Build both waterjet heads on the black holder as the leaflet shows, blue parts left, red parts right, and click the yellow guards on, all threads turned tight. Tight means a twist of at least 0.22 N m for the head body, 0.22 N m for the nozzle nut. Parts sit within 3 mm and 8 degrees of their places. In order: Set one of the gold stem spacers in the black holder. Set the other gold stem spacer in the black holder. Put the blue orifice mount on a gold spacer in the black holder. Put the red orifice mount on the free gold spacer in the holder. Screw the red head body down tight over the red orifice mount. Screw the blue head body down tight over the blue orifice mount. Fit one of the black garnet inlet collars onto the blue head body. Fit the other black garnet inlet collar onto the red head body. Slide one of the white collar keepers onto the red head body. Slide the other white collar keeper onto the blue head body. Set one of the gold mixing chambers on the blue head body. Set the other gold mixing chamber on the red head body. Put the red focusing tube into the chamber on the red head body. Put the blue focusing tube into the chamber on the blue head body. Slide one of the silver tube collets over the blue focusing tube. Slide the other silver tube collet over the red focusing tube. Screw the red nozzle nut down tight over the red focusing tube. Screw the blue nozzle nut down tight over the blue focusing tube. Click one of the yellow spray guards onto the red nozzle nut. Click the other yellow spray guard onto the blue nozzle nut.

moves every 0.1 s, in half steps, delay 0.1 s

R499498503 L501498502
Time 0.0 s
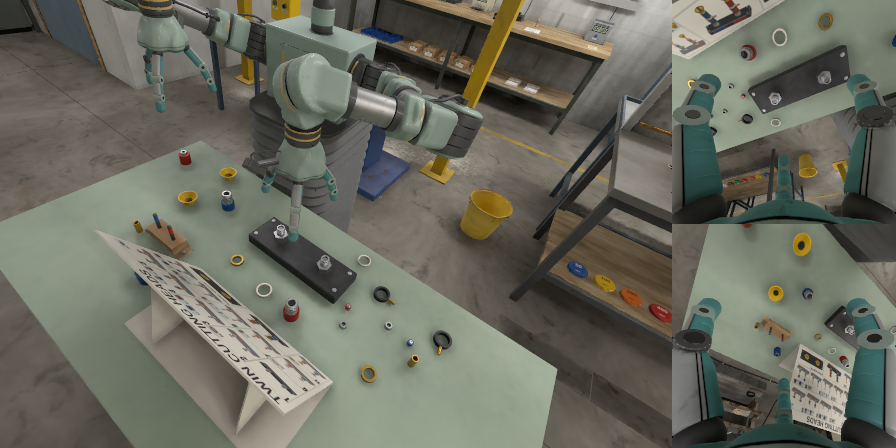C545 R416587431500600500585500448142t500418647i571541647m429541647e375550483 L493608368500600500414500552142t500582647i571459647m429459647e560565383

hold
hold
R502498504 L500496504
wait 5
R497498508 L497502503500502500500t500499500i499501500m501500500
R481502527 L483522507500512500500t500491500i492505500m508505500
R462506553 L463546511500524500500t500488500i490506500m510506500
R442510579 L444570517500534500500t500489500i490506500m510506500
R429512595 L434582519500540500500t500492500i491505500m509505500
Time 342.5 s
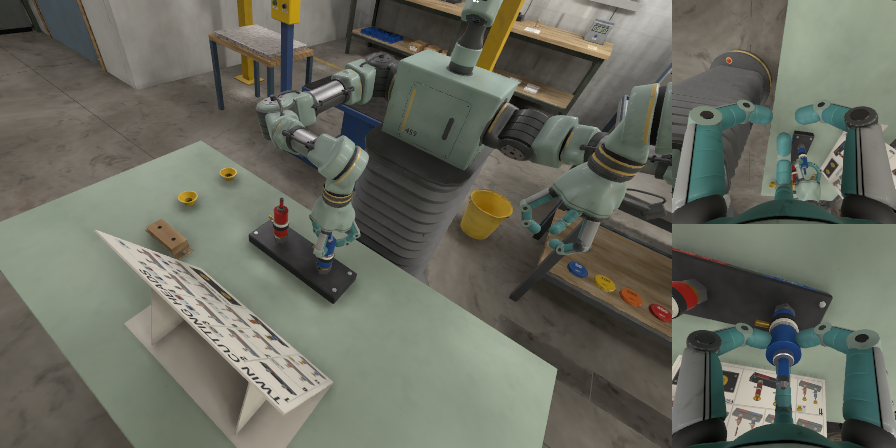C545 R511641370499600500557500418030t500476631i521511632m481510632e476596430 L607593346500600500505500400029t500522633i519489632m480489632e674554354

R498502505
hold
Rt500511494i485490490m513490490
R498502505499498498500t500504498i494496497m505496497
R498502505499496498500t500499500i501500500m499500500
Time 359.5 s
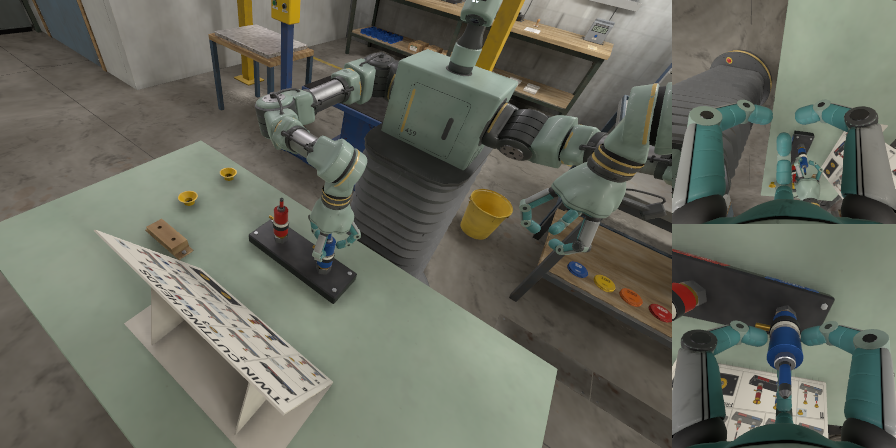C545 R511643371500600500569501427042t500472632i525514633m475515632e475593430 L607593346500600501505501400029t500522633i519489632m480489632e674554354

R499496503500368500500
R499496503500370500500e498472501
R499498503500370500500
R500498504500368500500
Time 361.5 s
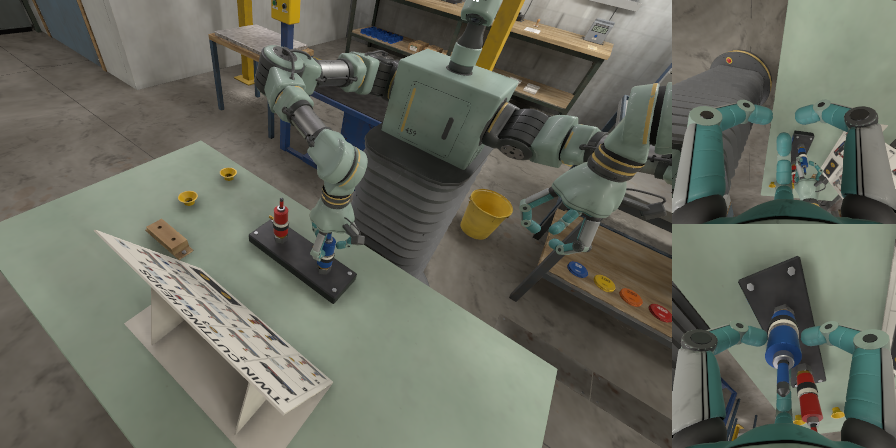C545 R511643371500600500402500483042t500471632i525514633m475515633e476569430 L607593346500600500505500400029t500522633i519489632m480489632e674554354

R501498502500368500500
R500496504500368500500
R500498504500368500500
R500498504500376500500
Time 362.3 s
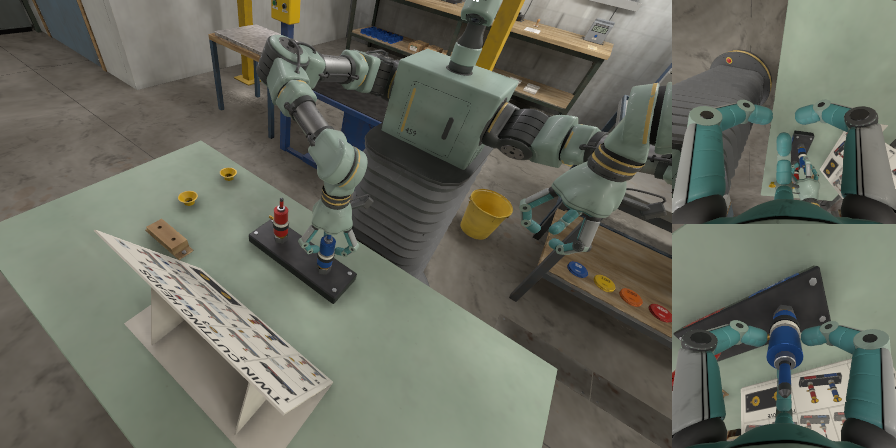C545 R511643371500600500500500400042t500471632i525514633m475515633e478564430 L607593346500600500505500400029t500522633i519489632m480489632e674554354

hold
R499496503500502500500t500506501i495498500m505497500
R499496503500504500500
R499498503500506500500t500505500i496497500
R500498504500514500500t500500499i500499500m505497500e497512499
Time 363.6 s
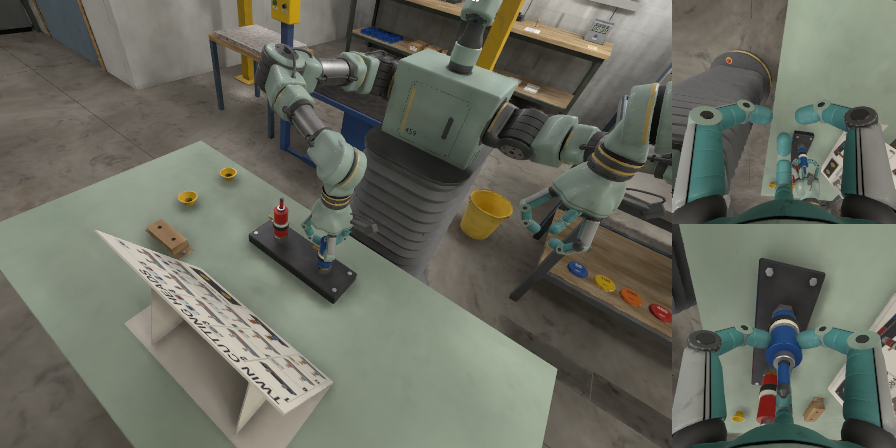C545 R511643371500600500412500453030t500476632i520512632m482511632e476568430 L607593346500600500505500400029t500522633i519489632m480489632e674554354

R501496502498632501500t500516491i481487486m520489485
R500496500498632501500
R498496501498632501500e496524500
R497496499498632501500i480487485m519488485
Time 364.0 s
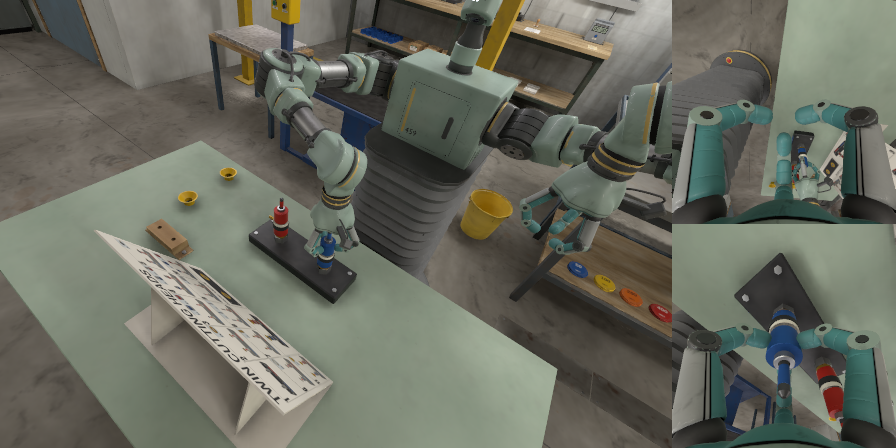C545 R511643371500600501406500533030t500476632i520512632m482511632e476571430 L607593346500600500505500400029t500522633i519489632m480489632e674554354

R497496499498632501500
R496496500500632500500
R496496500500632500500
R496496500500632500500
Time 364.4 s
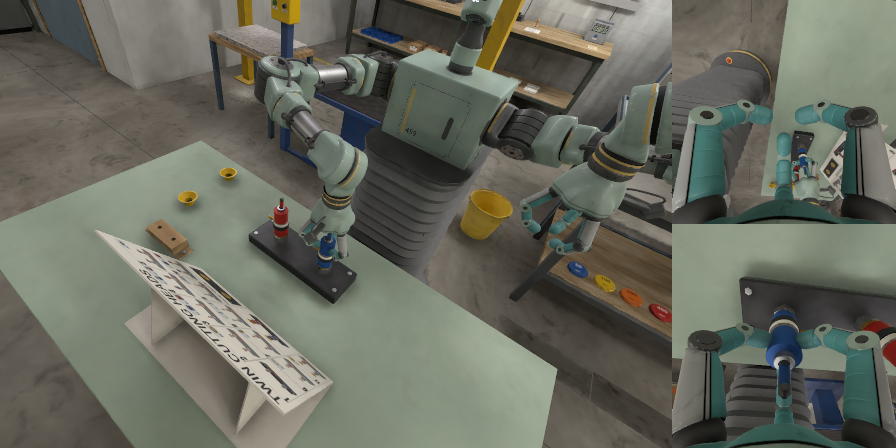C545 R512643371500600500460500592030t500476632i520512632m482511632e475575430 L607593346500600500505500400029t500522633i519489632m480489632e674554354

R497496502498632501500
R495496503498632501500e497534499
R495496503500632500500
R495496503500632500500t500516490i482486485
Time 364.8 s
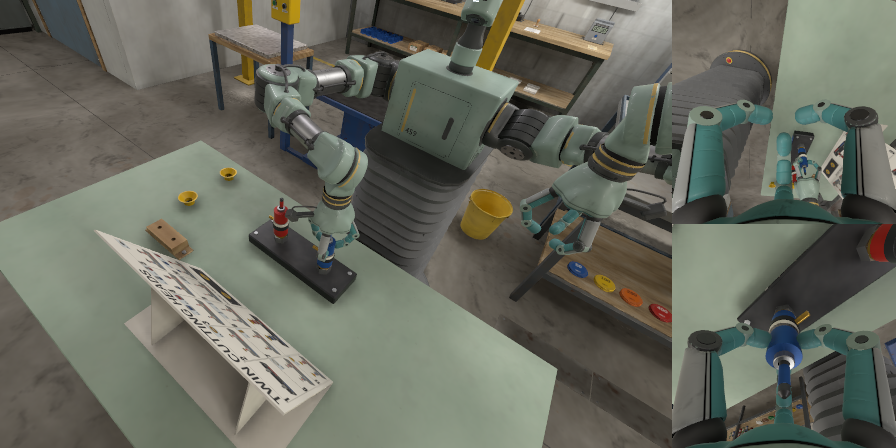C545 R512643371500600500540500592030t500476632i519512632m481510632e474579431 L607593346500600500505500400029t500522633i519489632m480489632e674554354

R495496503500632500500
R496496505500632500500
R496496505500632500500
R496496505500632500500
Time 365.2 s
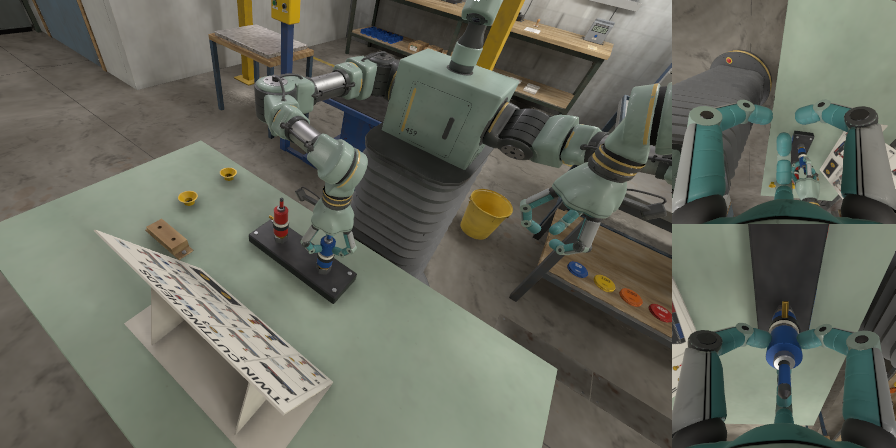C545 R512643370500600500594500533030t500476632i520512632m482511632e474585431 L607593346500600500505501400029t500522633i519489632m480489632e674553354

R496496505500632500500
R497496506500632500500
R497496506500632500500
R498496505500632500500
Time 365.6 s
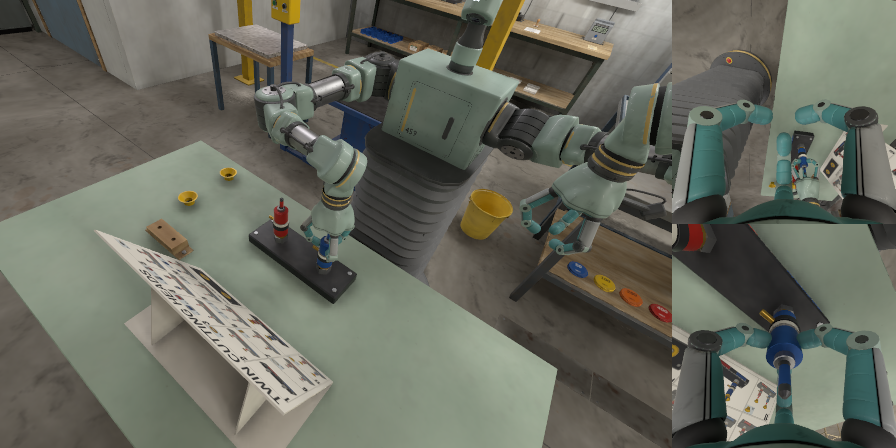C545 R511643370500600500589500454030t500477632i520512632m482511632e474590430 L607593346500600500505500400029t500522633i519489632m480489632e674553354

R498496505500632500500
R498496505500624500500i481485485e512538493
R498496505500586500500
R500496504500542500500
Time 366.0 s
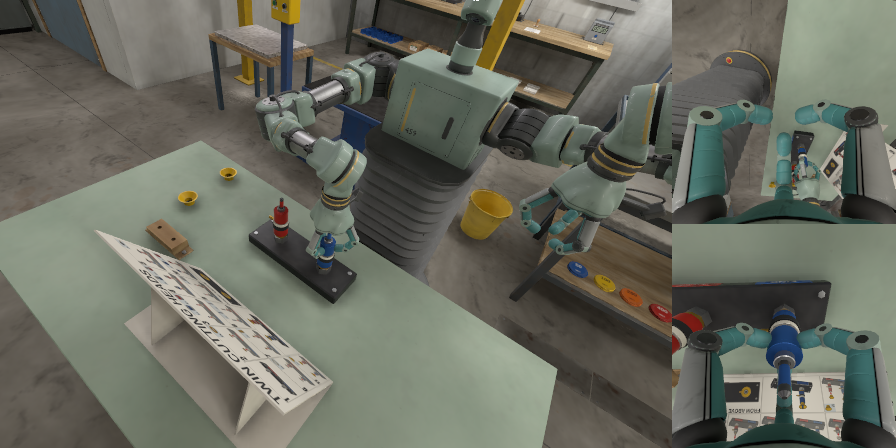C545 R511643370500600500536500407030t500477632i520512632m482511632e475596430 L607593346500600500505500400029t500522633i519489632m480489632e674554354

hold
hold
hold
R500496504500498500500t500508495i489492493m510493494
R500496504500496500500t500499500i499500500m501500500
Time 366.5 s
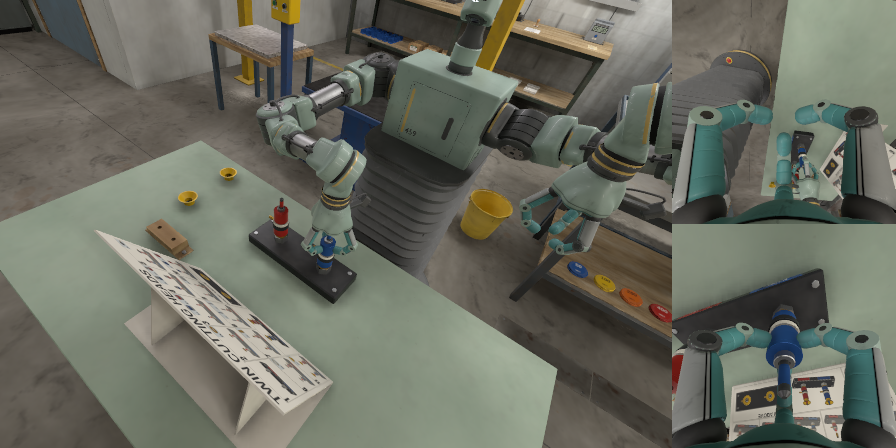C545 R511643370500600500509500400030t500476632i520512632m482511632e476598430 L607593346500600500505500400029t500522633i519489632m480489632e674554354

R500496504500494500500t500498500i501501500m499501500
R500496504500486500500t500497500i502501500m498502500
R500498504500448500500t500497500i503501500m497502500
R500498504500408500500t500496500i504501500m495503500
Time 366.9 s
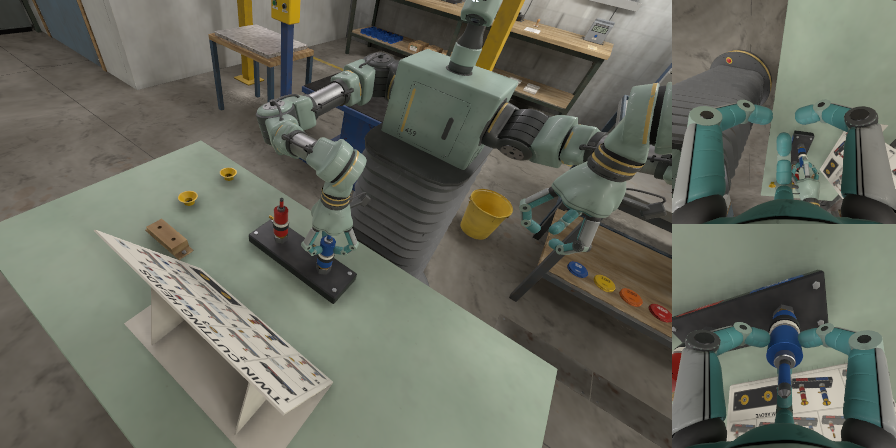C545 R511643371500600500513500401034t500474632i522513633m480512633e476598430 L607593346500600500505500400029t500522633i519489632m480489632e674554354

R499498503500380500500t500498500i504502500m495502500
R499498503500370500500i502501500
R499496503500368500500
R499496503500368500500
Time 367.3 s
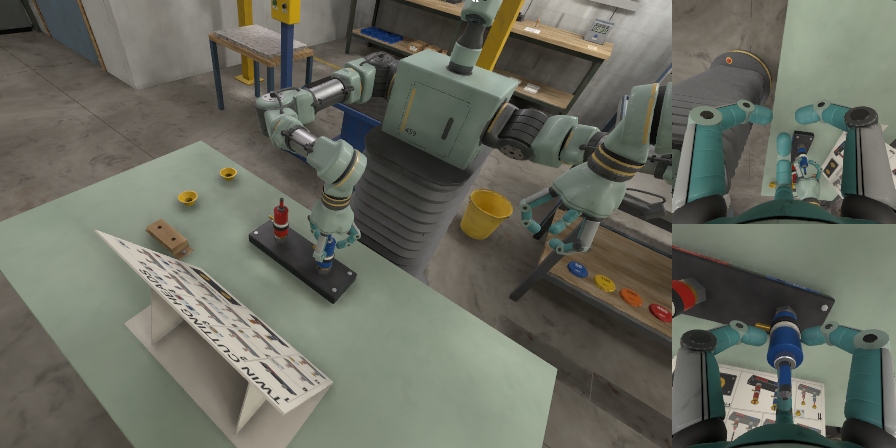C545 R511643371500600501563501422042t500471632i525515633m476515633e475592430 L607593346500600500505500400029t500522633i519489632m480489632e674554354

R499498503499368498500
R499498503499368498500
R500498504500368500500
R502496503500368500500e504474495
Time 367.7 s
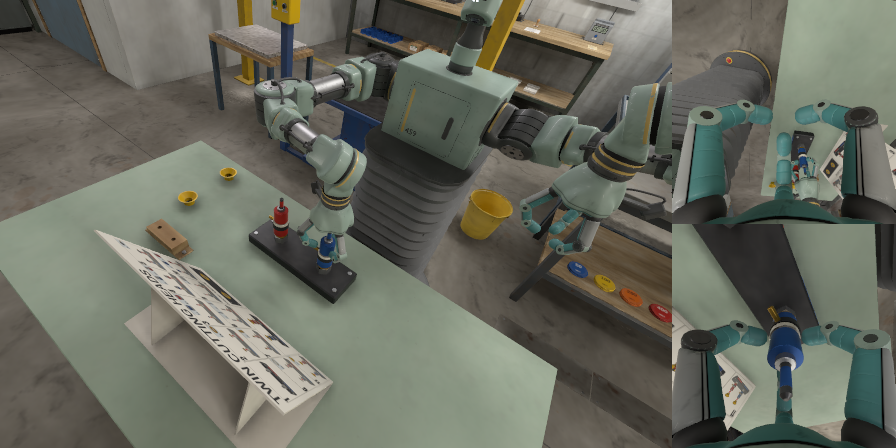C545 R511643371500600500600500494043t500471632i526515633m475515633e474586431 L607593346500600500505500400029t500522633i519489632m480489632e674554354

R501496502500368500500
R499498503500368500500
R499496503500368500500
R500498504500368500500
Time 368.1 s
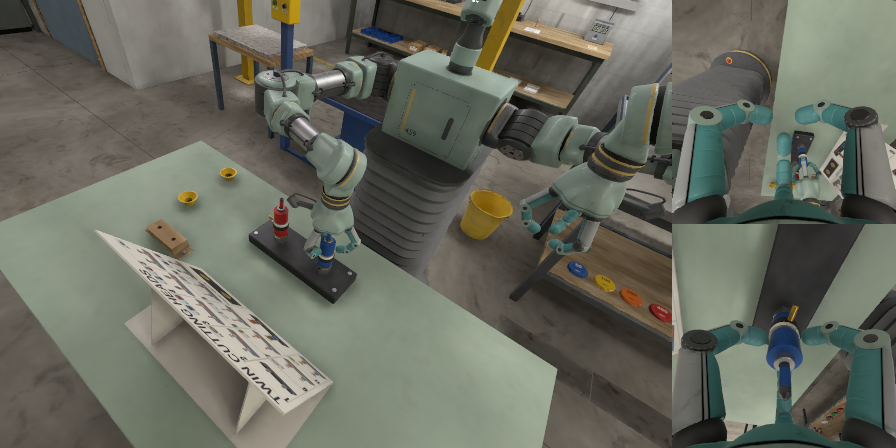C545 R511643371500600500565500576043t500471632i526515633m475515633e474581430 L607593346500600500505500400029t500522633i519489632m480489632e674554354

R499496503500368500500
R499498503500368500500
R499496503500368500500
R499498503500368500500
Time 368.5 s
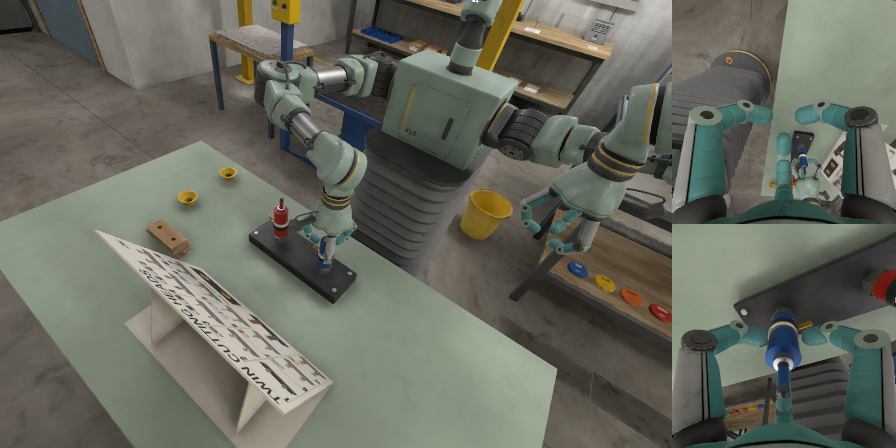C545 R511643371499600500487500599043t500471632i526515633m475515633e475576430 L607593346500600500505500400029t500522633i519489632m480489632e674554354

R500498504500368500500e503490498
R500498504500368500500
R499496503499368498500
R499496503500368500500
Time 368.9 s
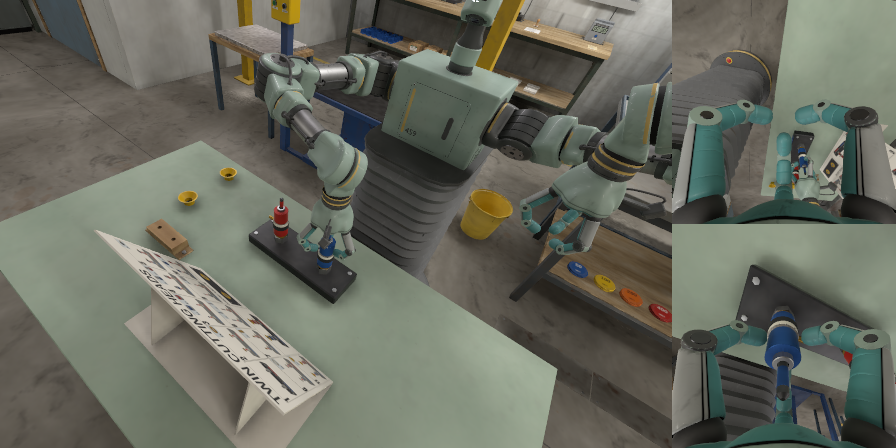C545 R511643371499600500418499558043t500471632i526515633m475515633e475572430 L607593346500600500505500400029t500522633i519489632m480489632e674554354

R499498503500368500500
R501498502500368500500
R499498503502368499500
R500498504500376500500
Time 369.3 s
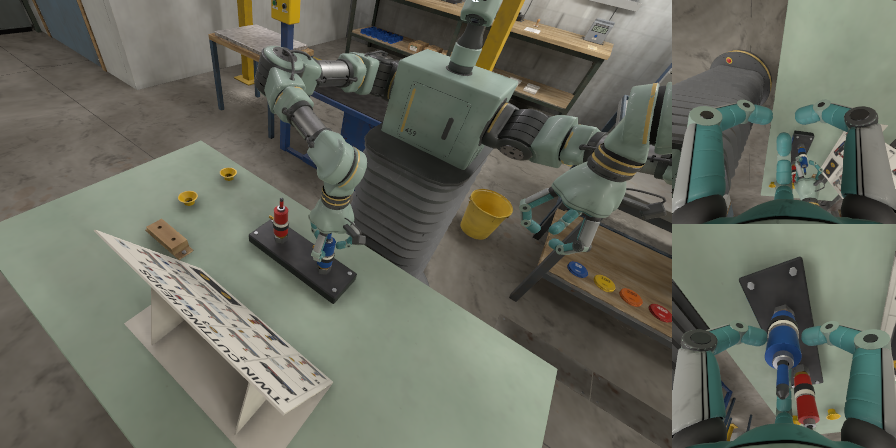C545 R511643371500600500401500489043t500471632i526515633m475515633e476569430 L607593346500600500505500400029t500522633i519489632m480489632e674554354

R499496503500414500500
R502496503500458500500
hold
R499498503500498500500
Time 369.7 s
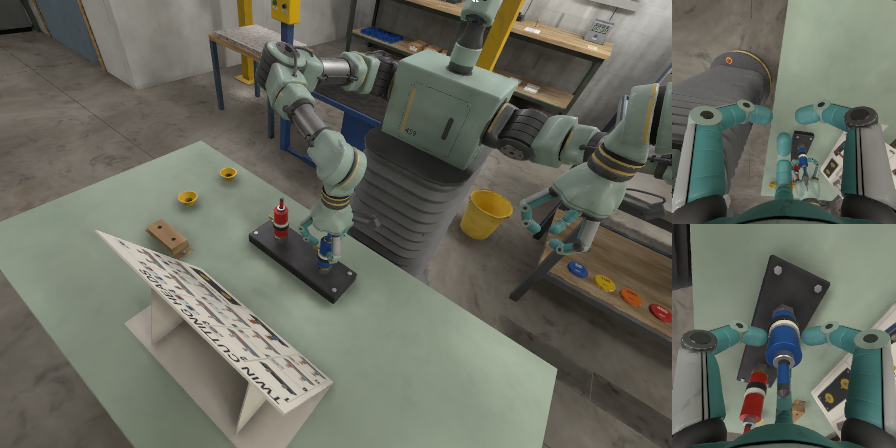C545 R511643371500600500429500430043t500471632i526515633m475515633e477567430 L607593346500600500505500400029t500522633i519489632m480489632e674554354

hold
hold
R500498504500502500500t500505500i496498500m504498500
R500498504500506500500t500506500i495497500m504497500
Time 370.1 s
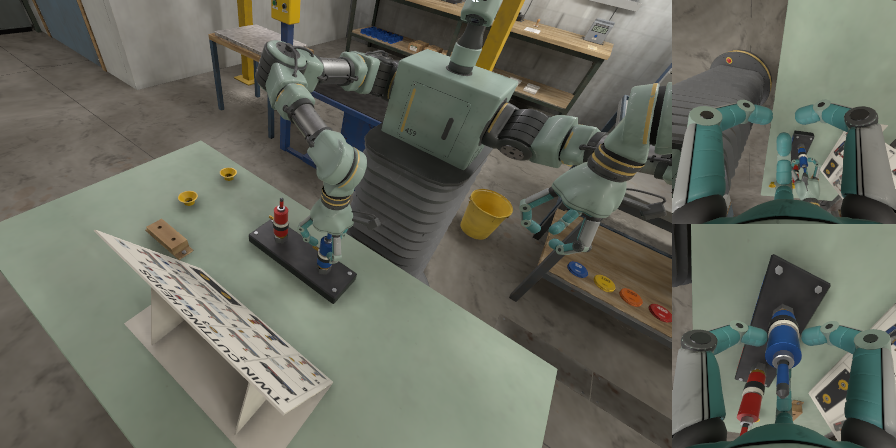C545 R511643370500600500431500428043t500471632i526515633m475515633e477567430 L607593346500600500505500400029t500522633i519489632m480489632e674554354

R500498504500506500500m504497500
R499498503500514500500t500501500i495497500m504497500
R499498503500548500500t500498500i500500499m505497500
R499498503498588501500i500500499
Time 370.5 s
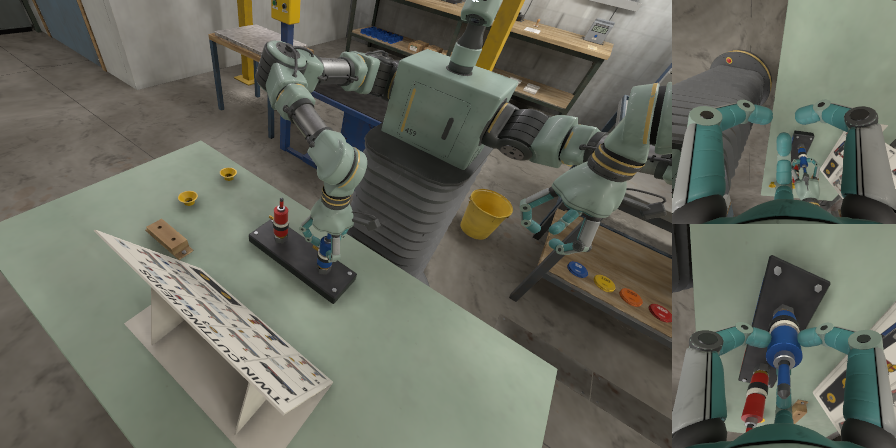C545 R511643371500600500426500433033t500476633i522512633m479512633e477567430 L607593346500600500505500400029t500522633i519489632m480489632e674554354

R499498503498616501500t500505497i491496495m507496495
R502498503500626500500t500512494i484491490m513492490
R501496502499628498500t500515492i482490488m515490487
R501496502500628500500t500512494i486491491m513491490e496528497
